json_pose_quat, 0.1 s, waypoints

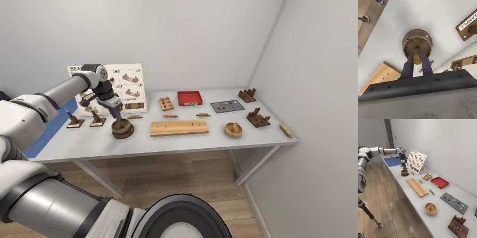R 682 339 111, 0 -1 -100, 42 91 0, 20. Camera 253 4 520, 72 4 -69, 5 -100 0
{"arm": {"position": [0.682, 0.339, 0.111], "rotation": [0.002, 0.216, 0.976, -0.002], "gripper": 0.020}}

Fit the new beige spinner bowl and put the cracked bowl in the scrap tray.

{"arm": {"position": [0.681, 0.340, 0.113], "rotation": [0.003, 0.218, 0.976, -0.002], "gripper": 0.008}}
